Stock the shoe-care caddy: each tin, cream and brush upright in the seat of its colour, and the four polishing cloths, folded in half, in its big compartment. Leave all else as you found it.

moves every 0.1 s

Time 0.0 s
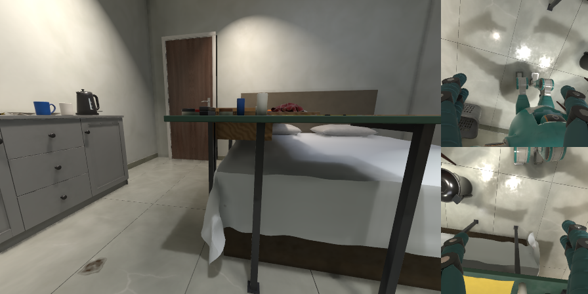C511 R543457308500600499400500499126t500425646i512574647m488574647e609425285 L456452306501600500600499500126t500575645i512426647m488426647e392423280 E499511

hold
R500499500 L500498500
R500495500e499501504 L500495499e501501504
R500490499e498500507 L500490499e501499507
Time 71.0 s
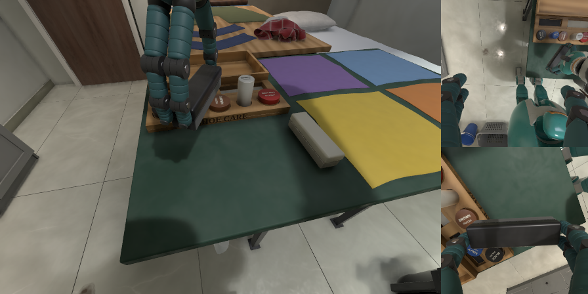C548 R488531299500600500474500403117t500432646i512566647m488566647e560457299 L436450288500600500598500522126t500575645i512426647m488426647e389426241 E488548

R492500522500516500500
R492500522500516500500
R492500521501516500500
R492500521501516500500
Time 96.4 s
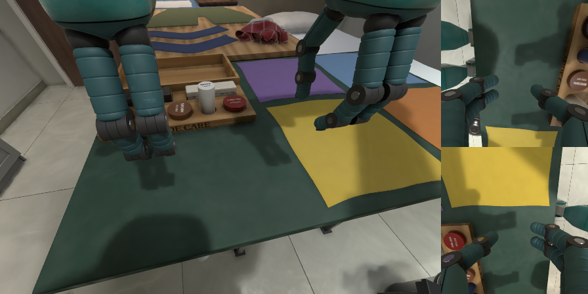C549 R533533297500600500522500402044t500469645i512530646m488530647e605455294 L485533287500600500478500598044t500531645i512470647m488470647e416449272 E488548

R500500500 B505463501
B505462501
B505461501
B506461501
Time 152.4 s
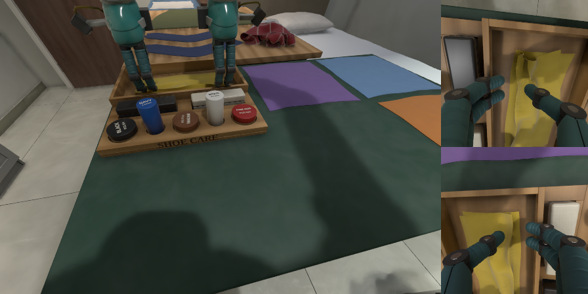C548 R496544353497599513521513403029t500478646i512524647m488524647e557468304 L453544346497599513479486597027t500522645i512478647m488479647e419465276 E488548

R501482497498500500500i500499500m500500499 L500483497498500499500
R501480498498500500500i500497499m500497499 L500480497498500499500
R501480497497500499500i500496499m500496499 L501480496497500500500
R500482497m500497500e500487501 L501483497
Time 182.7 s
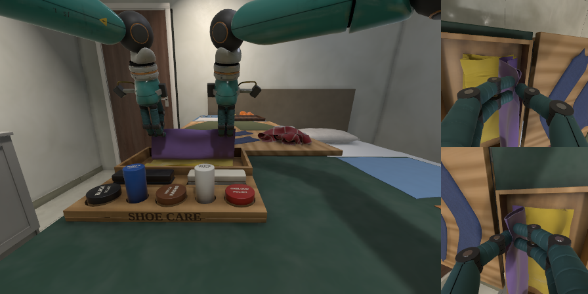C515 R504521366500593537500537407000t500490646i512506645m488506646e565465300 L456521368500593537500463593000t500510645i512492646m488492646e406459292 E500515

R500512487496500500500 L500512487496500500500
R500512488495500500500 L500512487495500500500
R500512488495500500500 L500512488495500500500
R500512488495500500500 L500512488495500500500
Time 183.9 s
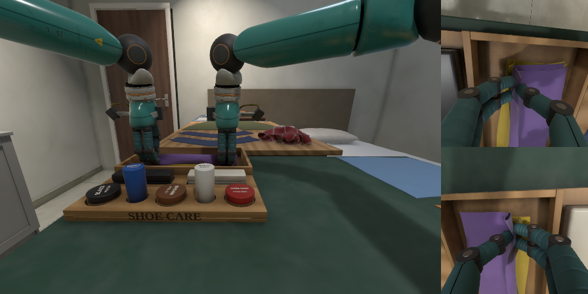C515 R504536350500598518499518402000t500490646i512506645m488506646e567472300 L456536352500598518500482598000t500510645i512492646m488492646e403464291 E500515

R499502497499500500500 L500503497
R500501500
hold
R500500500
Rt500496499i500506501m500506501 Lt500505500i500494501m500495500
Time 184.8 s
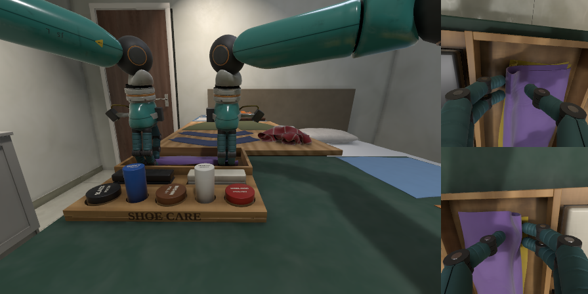C515 R504536350500598517499517402023t500478645i512519646m488518646e567472300 L456536352500599517500483599028t500523646i512479647m488479646e403464291 E500515

Rm500503500 Lt500499500
Ri500503500m500503500 Lm500501500
R500499499t500501500
Ri500502501 L500499499
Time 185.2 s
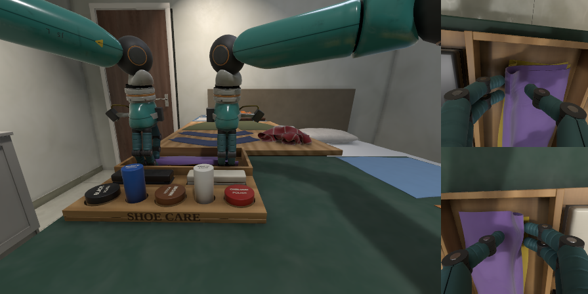C515 R504536350500598517499517402026t500477645i512521646m488520646e567472300 L456536352500599517500483599027t500523646i512479646m488479646e403464291 E500515

R500498499i500502501 L500498499
R500498498m500502501 L500498499
R500498498 L500498498
R500498498 L500497497
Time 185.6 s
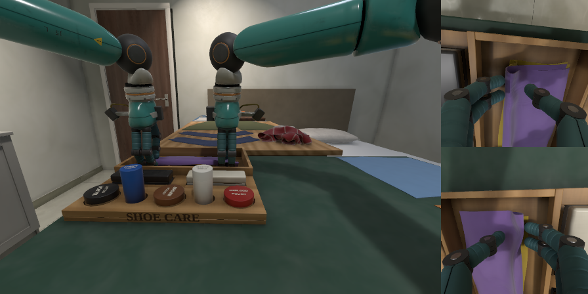C515 R504535349500598517499517402026t500478645i512522647m488521647e568472300 L456535351500599517500483599027t500523646i512479646m488479646e403463291 E500515

R500496497499500500500i500499500 L500496497
R500496496 L500496496499500500500
R500496495498500500500m500499500 L500496495498500500500
R500496495 L500496495
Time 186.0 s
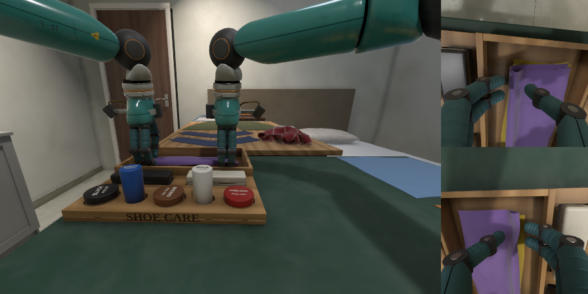C515 R504534347500599516500516401026t500478645i512521647m488522647e568471300 L456534349500599516500484599027t500523646i512479646m488479646e402463290 E500515

R500495496499500500500 L500495496499500500500
R500495496499500500500 L500495496498500500500
R500492497498500500500 L500492497
R501489497 L500489497499500500500
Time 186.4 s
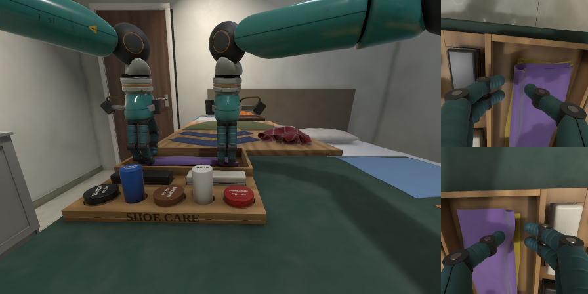C515 R504531346500599514500514401026t500478645i512521647m488521647e569470300 L456531348500599514500486599027t500523646i512479646m488479646e402461290 E500515

R500485497498500500500 L500484497498500500500
R500481497498500500500 L500482497497500500500
R500479497498500500500 L500480497
R500481497498500500500 L500480497498500500500
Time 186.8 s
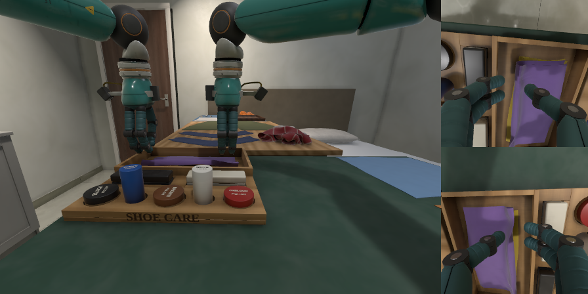C515 R504524345500599511499511401026t500478645i512521647m488521647e569466300 L456524346500599511500489599027t500523646i512479646m488479646e401458290 E500515

R500485497498500500500 L500484497498500500500
R500489498498500500500 L500489498498500500500
R500494499
L500498500
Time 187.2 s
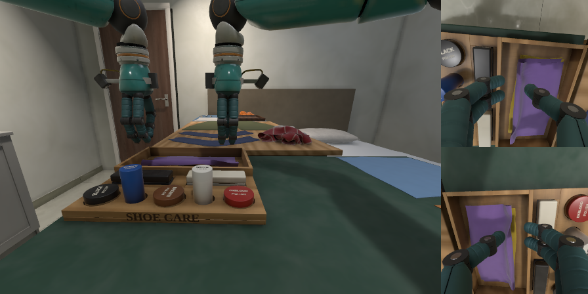C515 R504519343500600508499508400026t500478645i512521647m488521647e568464300 L456519346500600509500491600027t500523646i512479646m488479646e402456289 E500515

L500500500
hold
R500501501t500503501i500495500m500495500 L500501501t500496500i500504500m500504500
R499503504501500500500t500504501i500494500m500494500 L501503503501500500500t500495500i500505500
R498505507502500500500t500505500m500494500 L503505506502500500500t500495500m500504500
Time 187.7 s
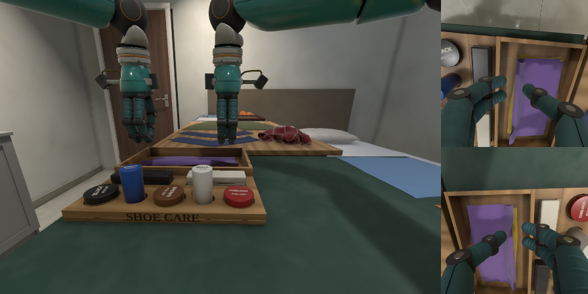C515 R504519345500600509499509400019t500481646i512517647m488517647e568464300 L456519346500600509500491600020t500519646i512482646m488482646e402456290 E500515

R496507510503500500500t500506500i500494500m500494500 L505507510503500500500t500495500i500505500m500504500
R495509513503500500500t500506500i500494500m500494500 L507509514503500500500t500495500i500505500m500504500
R494511517504500500500t500506500i500494500m500494500 L509511517504500500500t500495500i500505500m500504500
R492512520505500500500t500506500i500494500m500494500 L510512519505500500500t500495500i500505500m500504500
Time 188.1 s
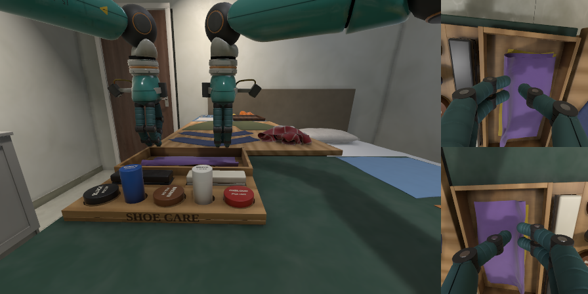C515 R501524351500599514500514401005t500488646i512511647m488511647e564466300 L459523353500599514500486599009t500513646i512487647m488486646e406458292 E500515

R493512520505500500500t500506500i500494500m500494500e486503501 L509512518505500500500t500495500i500505500m500504500
R493512517505500500500t500506500i500494500m500494500 L508512517504500500500t500495500i500505500m500504500
R495511513t500504498i500496498m500496498 L506511512503500500500t500495500i500505500m500505500
R497511508t500512494i500490495m500490495 L504511507t500496500i500505500m500505500
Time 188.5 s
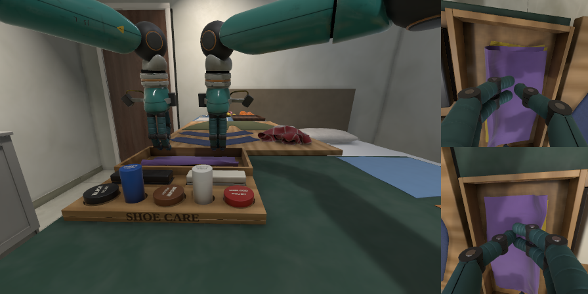C515 R499528357500598519499519402000t500494646i512505647m488505647e559468301 L462528359500598519500481598000t500508646i512492647m488490646e411462294 E500515

R498511503t500518490i500486493m500485493 L502512503t500497500i500504500m500505500
R499513500499500500500t500521488i500483492m500483492 L501512501499500500500i500501500m500501500
R500513500t500513493i500489495m500489495 L500513500t500492497i500506498m500505498
R500513499498500500500t500506497i500495498m500494498 L500513499499500500500t500485492i500512494m500510495
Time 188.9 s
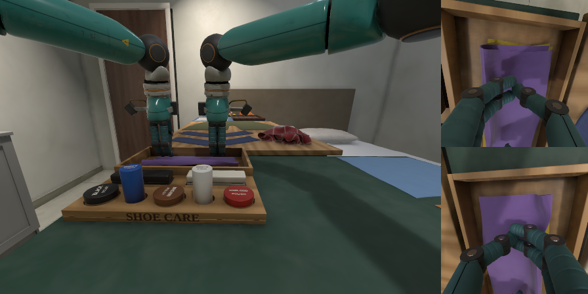C515 R499534358500598518499518402000t500497644i512502645m488502645e557471301 L463534359500598518500482598000t500504645i512495647m488494646e412465295 E500515

R500510498498500500500t500499500i500501500m500501500 L500510498498500500500t500479487i500517491m500516492
R500506496498500500500t500499500i500501500 L500505496497500500500t500487492i500511494m500510495
R500502495498500500500 L500502495497500500500t500491495i500508496m500507497
R500501494497500500500 L500501494497500500500t500497499i500503499m500502500
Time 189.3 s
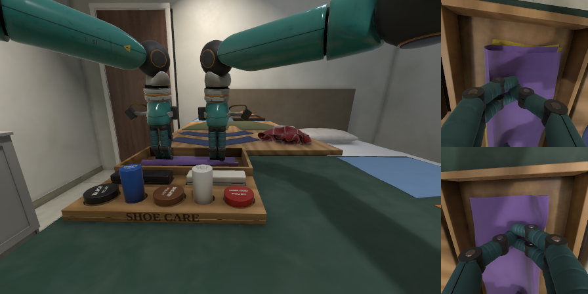C515 R499536356500599515499515401000t500495644i512504646m488503646e557473300 L463536358500599515500485599000t500502644i512497646m488496645e413466296 E500515

R500501494496500500500t500505498i500496499m500496499 L500501494497500500500t500501500i500500501m500499500
R500501494496500500500t500514493i500489495m500489495 L500501494497500500500t500501500i500500501m500499500
R500501494497500500500t500522486i500482490m500482490 L500501494497500500500i500500499m500499500
R500501494497500500500t500522486i500482490m500482490 L500501494497500500500t500495498i500504498m500503499e501496500
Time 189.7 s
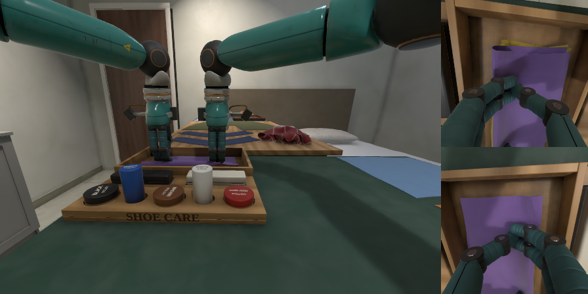C515 R498536354500599510500510401000t500498643i512502645m488502645e556473300 L463536355500599511500489599000t500504644i512496647m488495646e412466295 E500515

R501501494497500500500 L500501494497500500500t500485492i500512494m500511495
R500500494497500500500 L500500494497500500500t500477486i500518490m500517491
R500501494497500500500t500519488 L500501494497500500500t500478486i500518490m500517491
R500500496498500500500 L500500496497500500500i500518490
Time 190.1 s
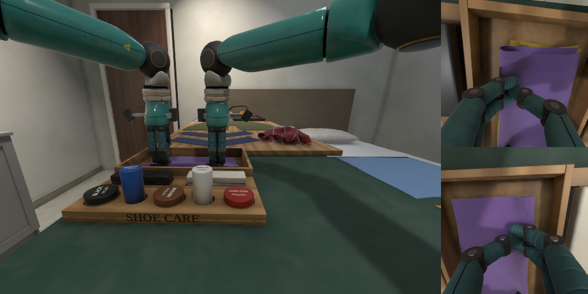C515 R499537351500600506500506400000t500499643i512501645m488501645e556474300 L463537352500600506500494600000t500499643i512498645m488497645e413466295 E500515

R500501496498500500500 L500500496
R500501496497500500500 L500500496498500500500
R500501496497500500500 L500501496497500500500
R500500496498500500500 L500501496497500500500
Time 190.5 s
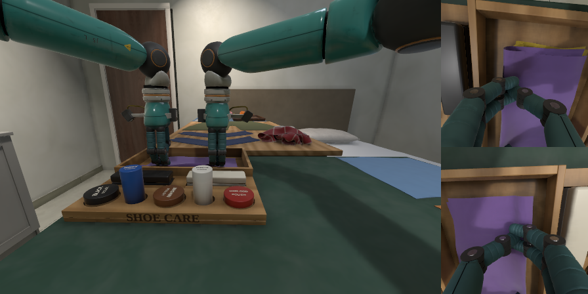C515 R499537349500600502500502400000t500499643i512501645m488501645e556474300 L463537351500600503500497600000t500499643i512498645m488497645e413466295 E500515

R500500496498500500500 L500500496498500500500
R500498497 L500498497
R500494498499500500500 L500494498499500500500
R500489499 L500489499
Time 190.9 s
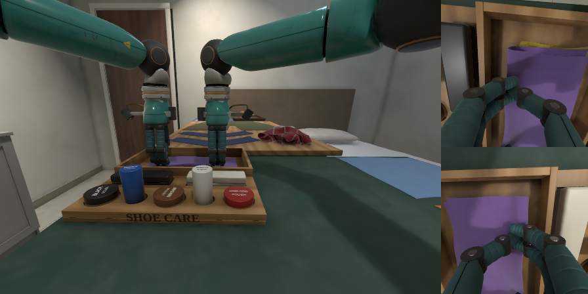C515 R499536348500600500499500400000t500499643i512501645m488501645e556474300 L463536349500600500500500600000t500499643i512498645m488497645e413465295 E500515

R500486500 L500486500
R500484500 L500484500
R500482500 L500483500
R500481500 L500481500
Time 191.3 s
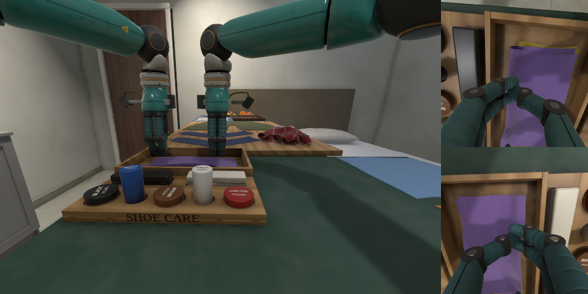C515 R499528348500600500499500400000t500499643i512501645m488501645e557470300 L463529349500600500500500600000t500499643i512498645m488497645e412462295 E500515

R500479500t500515492i500488494m500488494 L500479500t500489494i500511495m500510496
R500478500t500508496i500493497m500493497e500485500 L500477499t500495497i500506498m500505498
R500479500t500502498i500498499m500498499 L500479500t500500499i500502499m500501499
R500483500t500497501i500502501m500502501 L500483500t500504501i500499501m500497501
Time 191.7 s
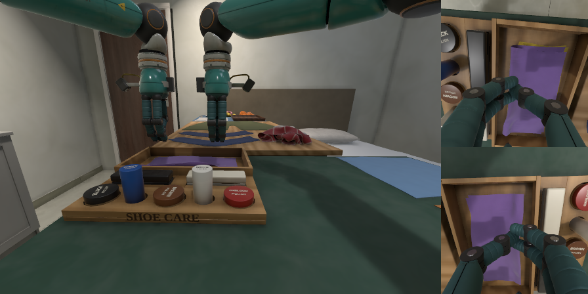C515 R498519348500600500500500400000t500497644i512502646m488502646e557465301 L463519349500600500500500600000t500502644i512497646m488496645e412458295 E500515

R500487500t500498500 L500487500i500499500m500498501
R500491500m500501500 L500491500t500501500
Ri500501500
R500499500 L500499500
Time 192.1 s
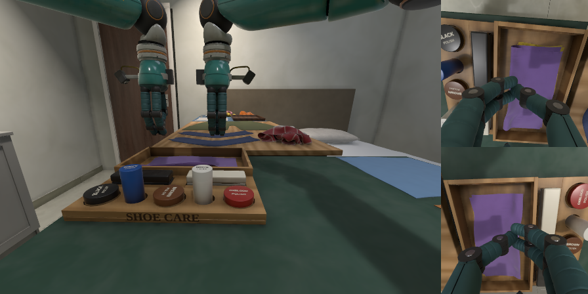C515 R499516348500600500499500400000t500496644i512503646m488503646e556463300 L463516349500600500500500600000t500503644i512496646m488495646e412456295 E500515

hold
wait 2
B500497499
Lt500501500m500501500 B500492499
Rt500499500 B500487498
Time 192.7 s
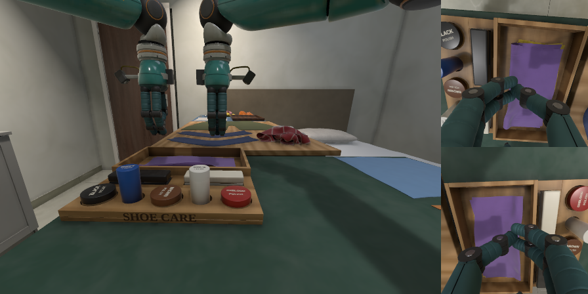C515 R499516348500600500499500400000t500496644i512503646m488503646e557463300 L463516349500600500500500600000t500504644i512496646m488495646e413456295 E500515

B501483497
B501479496
B501476496
B501473496
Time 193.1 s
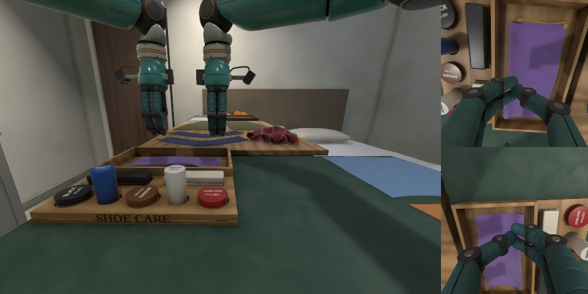C515 R497517349500600500499500400000t500495643i512503646m488503646e555463302 L462517351500600500500500600000t500504644i512496646m488496646e411456296 E500515

B501470495
B501467495
B501465494
B501463494
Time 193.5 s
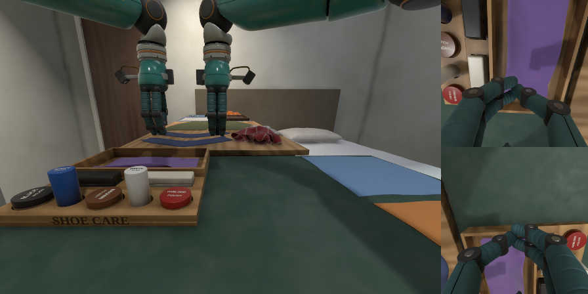C514 R501514353500600500500500400000t500495643i512503646m488503646e557460305 L465514354500600500500500600000t500504644i512496646m488496646e413453299 E500515

B501462494
B501462494
B501462494
B501462494
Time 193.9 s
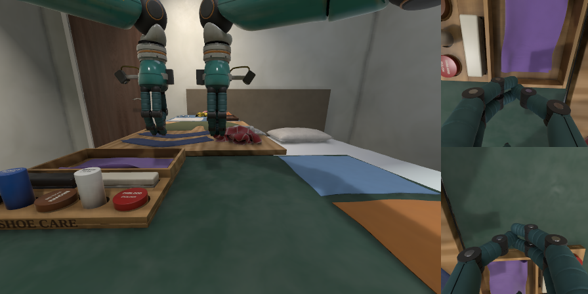C514 R505515349500600500499500400000t500495643i512503646m488503646e561462302 L469515351500600500500500600000t500504644i512496646m488496646e417455296 E500515

B501462494
Li500499500 B501464494
B501466494
Lm500501499 B501468494
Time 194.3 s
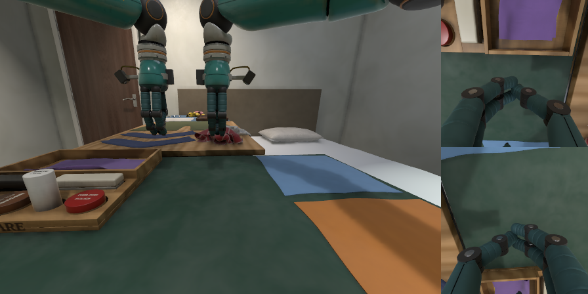C515 R501521352500600500498500400000t500495643i512503646m488503646e556468304 L465521354500600500501500600000t500504644i512496646m488496646e412461300 E500515

B501471495
B501474496
B501477496
Rm500501500 B501480497
